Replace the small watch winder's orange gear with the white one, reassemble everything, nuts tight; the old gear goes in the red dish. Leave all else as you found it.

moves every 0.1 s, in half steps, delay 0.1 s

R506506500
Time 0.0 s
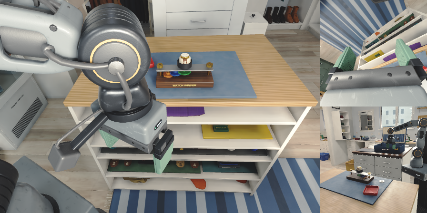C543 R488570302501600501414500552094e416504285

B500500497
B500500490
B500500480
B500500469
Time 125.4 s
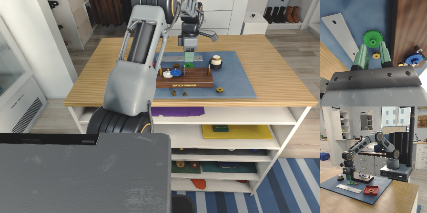C543 R529609448500600500495500400027e499531375

hold
hold
R500510500
R500518500
R500528500
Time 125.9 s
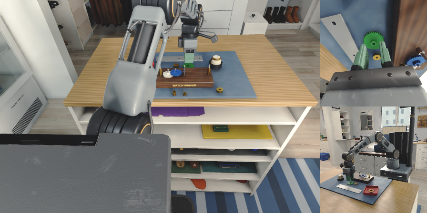C543 R529611448500600501495501400027e499531375

R500534500
R499530498
R499522498500500500472
R500512500
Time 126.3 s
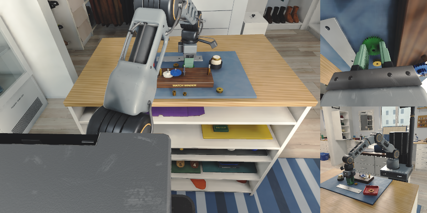C543 R529616448500600501495501400027e500533377

hold
hold
hold
hold
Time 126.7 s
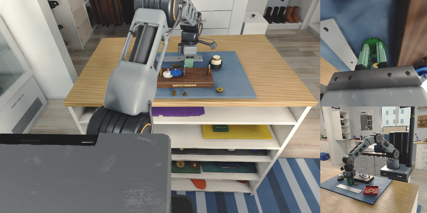C543 R529617449500600501495501400015e500534377

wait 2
R500496500
R499486498
R498458492
R495434481
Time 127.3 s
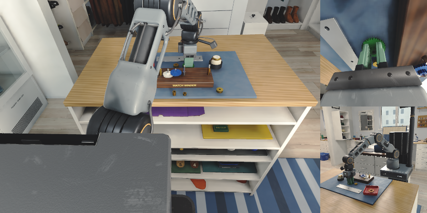C543 R529616448500600501495501400014e500533377

R488422455
R480428429
R475444409
R473464404
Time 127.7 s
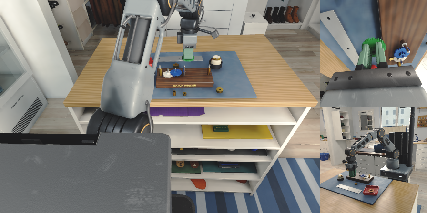C543 R526601439500600501495501400014e496522366

R479486425
R486504452
R492510477
hold
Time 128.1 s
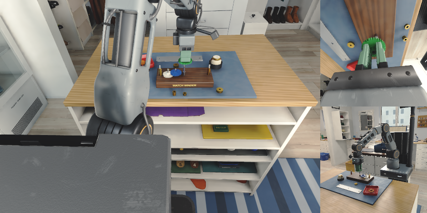C543 R522596424500600501495501400014e491512353

R500502500
hold
hold
R500510500
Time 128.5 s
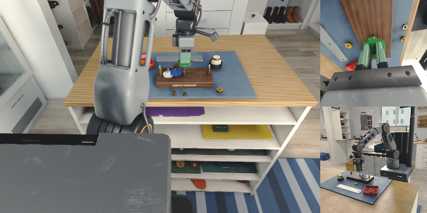C543 R521596423500600501495501400014e491512353

R501516502
R501524502
R500530500
R500532500
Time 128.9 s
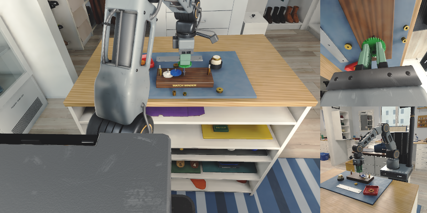C543 R522599423500600501495501400014e491513354

R500532500
R500528500
R500522500500500500513
R500512500
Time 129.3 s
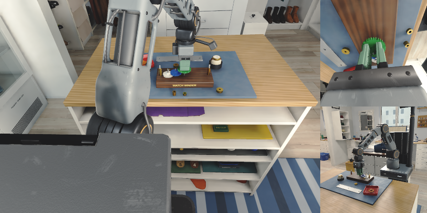C543 R521606423500600501495501400014e492514357

hold
hold
hold
hold
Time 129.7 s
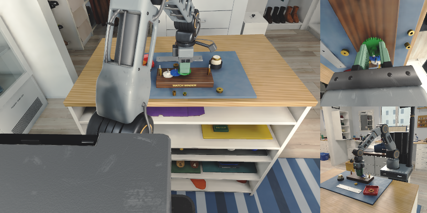C543 R521607423500600501495501400027e493514357

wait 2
R500480500
R501460496
R500458477
R499474455
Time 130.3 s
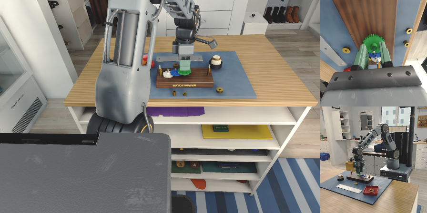C543 R522602423500600501495501400027e492513355

R496496427
R495518408
R494544413
R497562431
